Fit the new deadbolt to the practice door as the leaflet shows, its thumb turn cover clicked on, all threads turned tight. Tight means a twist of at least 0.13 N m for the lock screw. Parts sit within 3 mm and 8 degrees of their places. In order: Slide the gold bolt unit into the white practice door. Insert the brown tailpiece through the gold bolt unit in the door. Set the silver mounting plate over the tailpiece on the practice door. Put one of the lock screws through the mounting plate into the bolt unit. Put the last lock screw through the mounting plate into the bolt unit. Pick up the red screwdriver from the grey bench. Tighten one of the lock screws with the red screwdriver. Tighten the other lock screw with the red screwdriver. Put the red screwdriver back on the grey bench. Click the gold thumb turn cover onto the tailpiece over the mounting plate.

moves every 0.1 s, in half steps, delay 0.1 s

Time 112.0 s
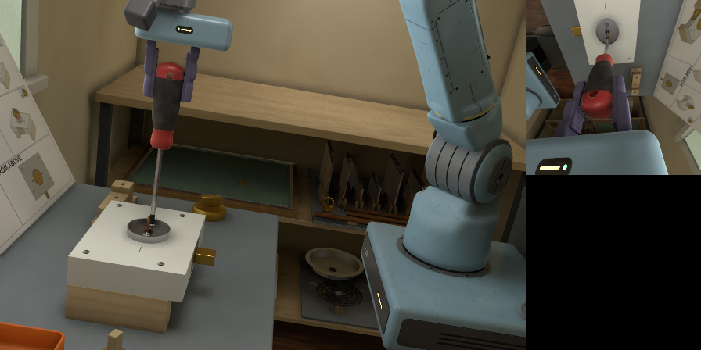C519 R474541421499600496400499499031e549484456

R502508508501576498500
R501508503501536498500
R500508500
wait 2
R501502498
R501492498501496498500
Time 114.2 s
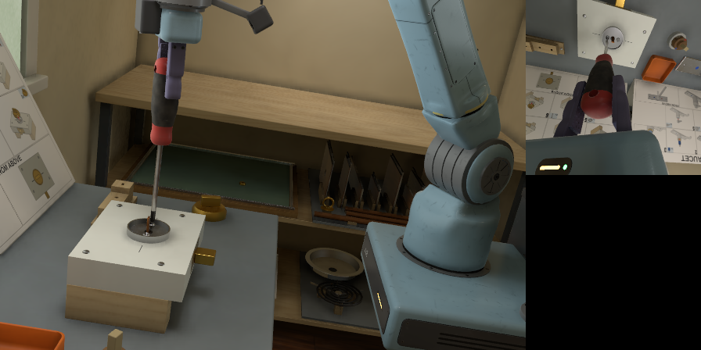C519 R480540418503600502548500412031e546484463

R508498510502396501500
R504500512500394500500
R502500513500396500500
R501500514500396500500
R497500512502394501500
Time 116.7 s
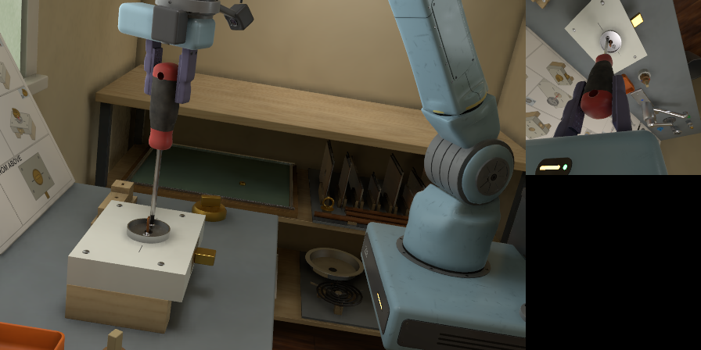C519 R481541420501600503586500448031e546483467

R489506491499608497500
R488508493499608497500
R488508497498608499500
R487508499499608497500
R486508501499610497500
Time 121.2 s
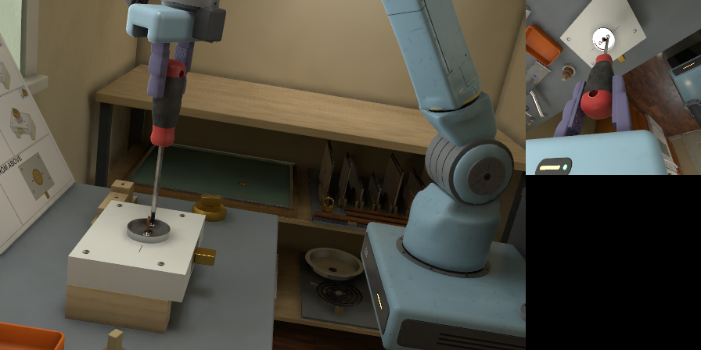C519 R479540425496600501540500592031e543482477

R500508500500496500500
R501510498500504500500
R505508496500538500500
R510506495498578499500
R510506492498600499500
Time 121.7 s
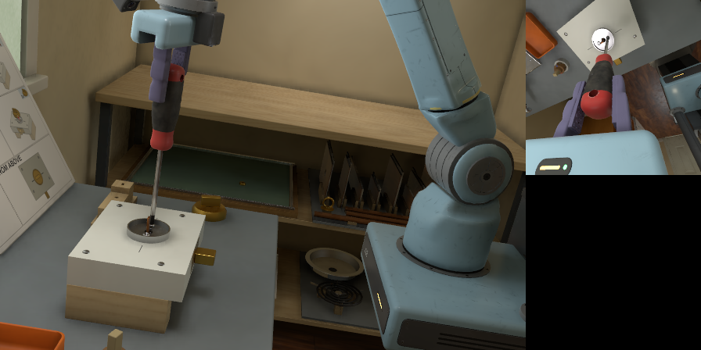C519 R479541425496600502540500591031e543482477

R509506489498604499500
R507506488498604499500
R506506487498606499500
R504506486498610499500
R500506484498608499500
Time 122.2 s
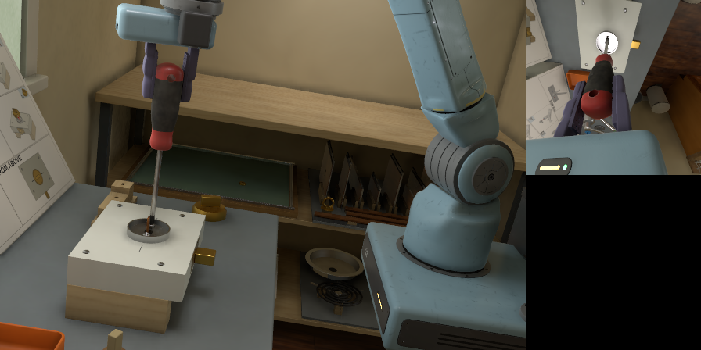C519 R482541423499600503598501520031e546481471

R498506485498608499500
R494506487498608499500
R491506488498610499500
R490508489498608499500
R489508491498608499500
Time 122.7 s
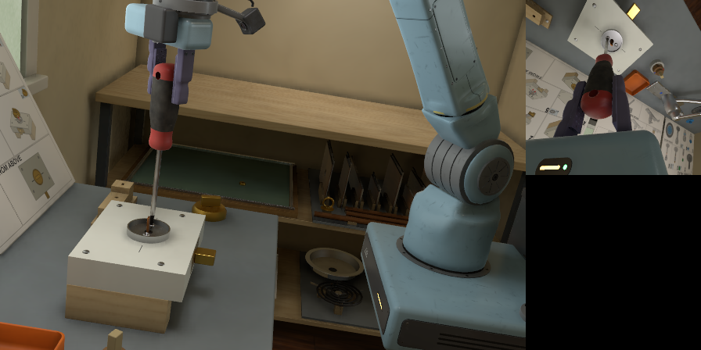C519 R481541419502600502569500428031e546483465

R487508494498610499500
R486508496499608497500
R484508500499610497500
R487508502499608497500
R488508504498608499500
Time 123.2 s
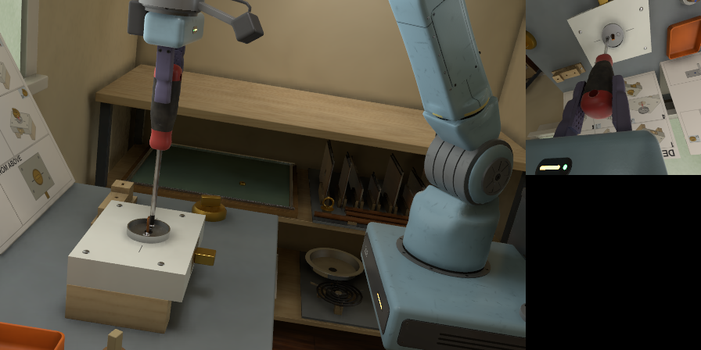C519 R477541418503600499476500403031e546485460

R489508507501608498500
R489508510499610497500
R493508512498610499500
R497508512498610499500
R498508511499610497500
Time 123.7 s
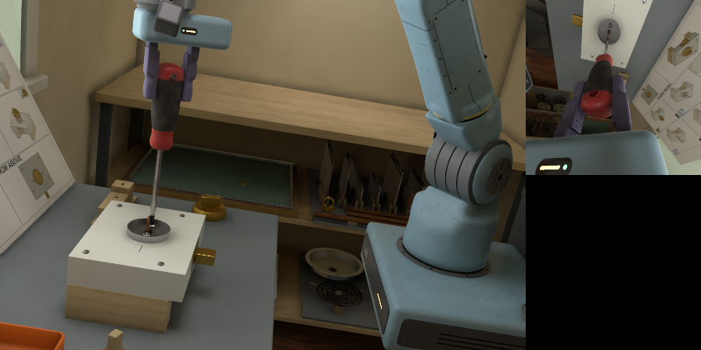C519 R475541420500600496405499468031e548485457

R500508512499606497500
R502508508499574497500
R502508504501534498500
hold
hold
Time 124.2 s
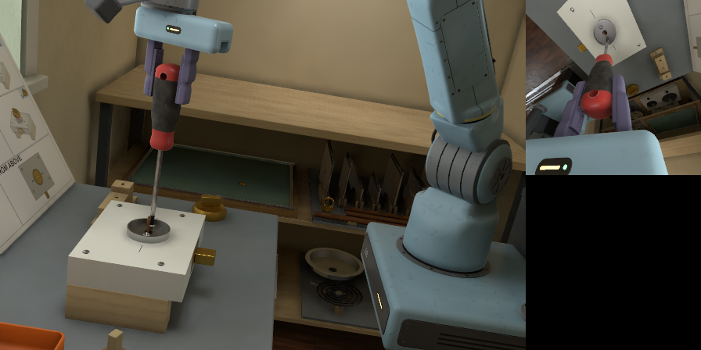C519 R474541423497600497409499541031e552484454

R500498500501498498500
R501492498501490498500
R500490493500454500500
R499494490500416500500
R500498488500398500500
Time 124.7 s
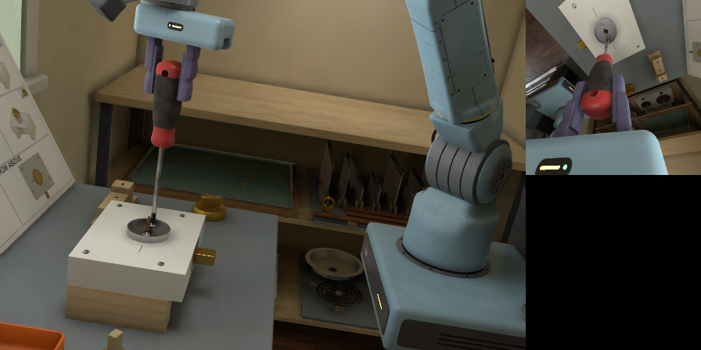C519 R475540422498600497403499526031e551484454

R504500486501394498500
R506500487500394500500
R506500490500396500500
R510498492502394501500
R512500491502396501500
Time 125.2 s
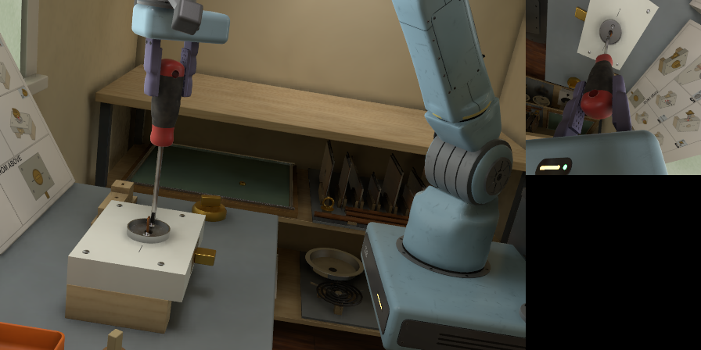C519 R475540419502600497425500434031e547485458

R513500494500394500500
R513500498500394500500
R513500501502396501500
R514500504502392501500
R512498507500394500500
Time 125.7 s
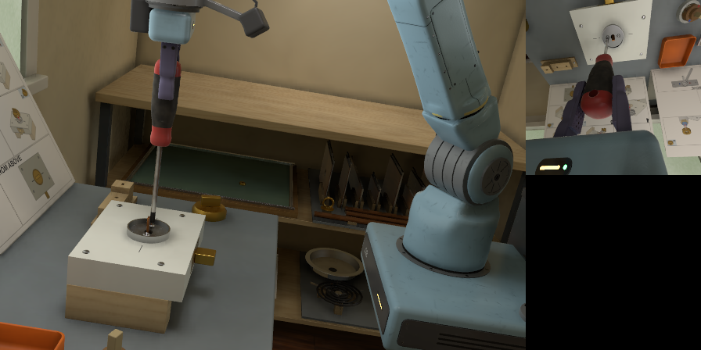C519 R479540418503600501515500401031e546484462

R511500509500394500500
R508500510502396501500
R507500511502394501500
R503500514500394500500
R501500514500394500500
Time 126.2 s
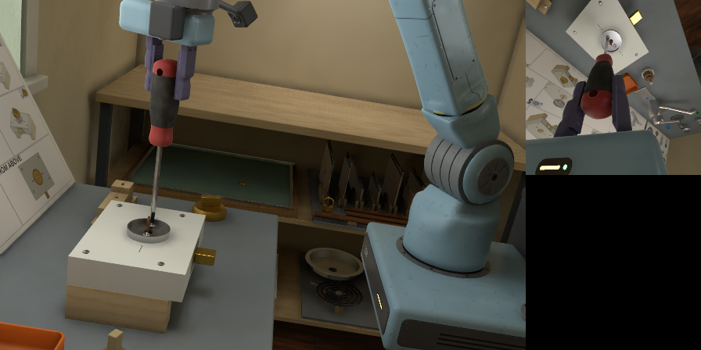C519 R481540420501600504592500460031e546482467

R499500513502394501500
R497498512502396501500
R495498511500396500500
R491500511500396500500
R489500507500396500500
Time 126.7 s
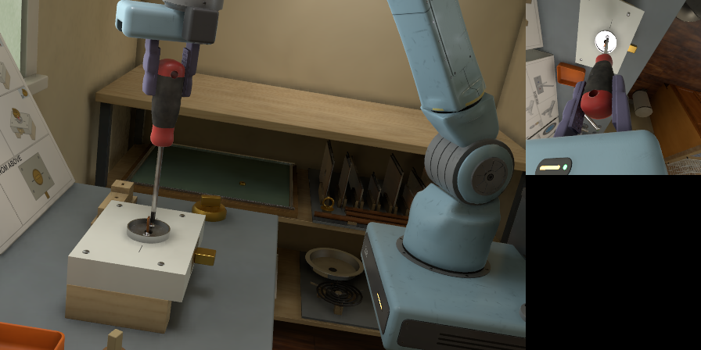C519 R481540424498600504583500555031e545481473

R490500505500404500500
R492502505500438500500
R496504502500476500500
R500508500
R501512498500504500500
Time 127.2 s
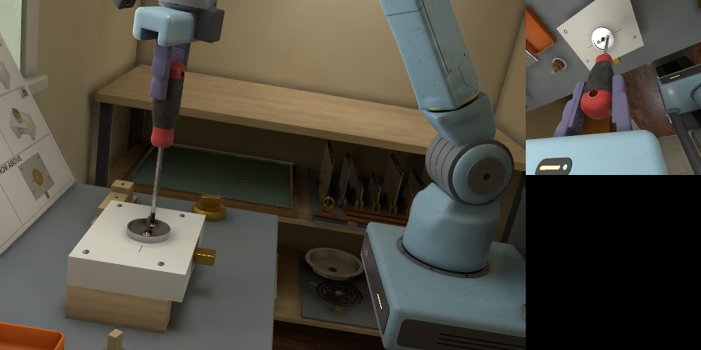C519 R479541425496600501530500595031e543482477

R504508498500538500500
R509506494498578499500
R510506492498598499500
R511506490498604499500
R507506488498604499500
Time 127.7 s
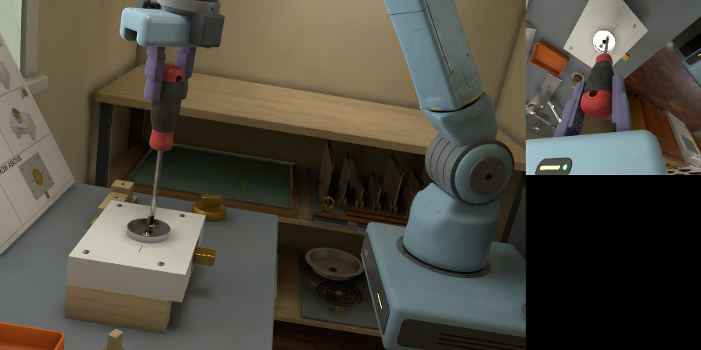C519 R480541424497600503570500571031e545481475

R506506487498606499500
R502506485498608499500
R500506484498610499500
R498506485498608499500
R495506485498608499500
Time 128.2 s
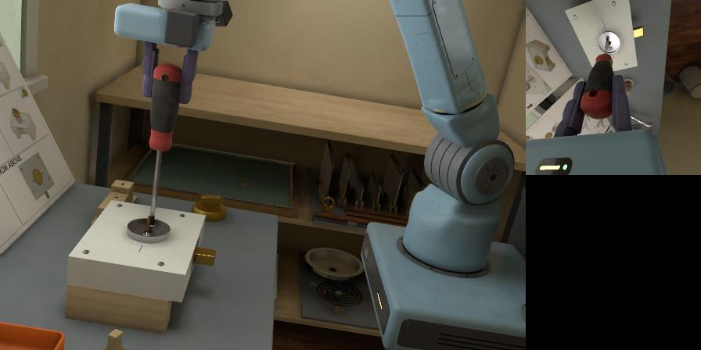C519 R482541421500600503598501480031e546482468

R491506488498608499500
R490506489498608499500
R488506493498610499500
R487506494499608497500
R486506496499610497500
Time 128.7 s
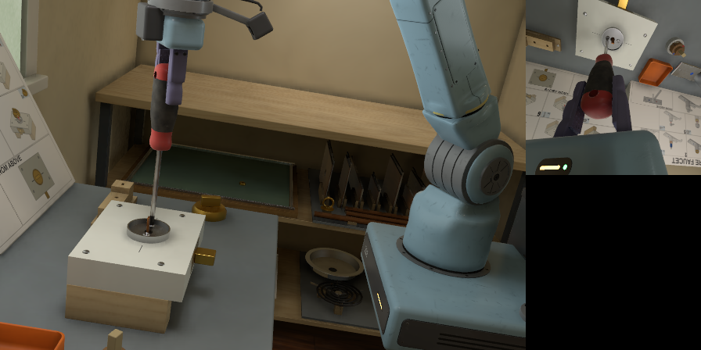C519 R480541418502600501536500407031e546484463

R487508499499608497500
R487508502498608499500
R488508504499608497500
R489508507499608497500
R492508509499608497500
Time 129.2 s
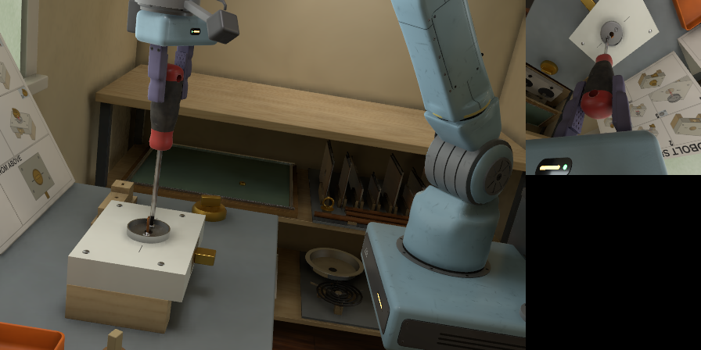C519 R476541419502600497440499420031e547485458

R494508510499608497500
R495508511499608497500
R500508512499608497500
R502508513499608497500
R502508508499576497500e509496494
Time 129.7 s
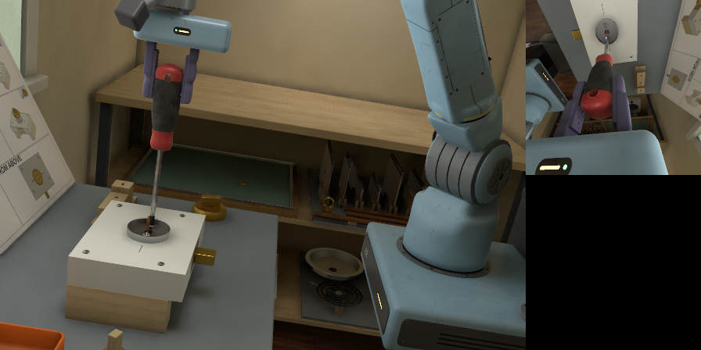C519 R474541422499600496400499508031e550484455

R501508503501532498500
hold
R501508498
R501508498500502500500
R501502498
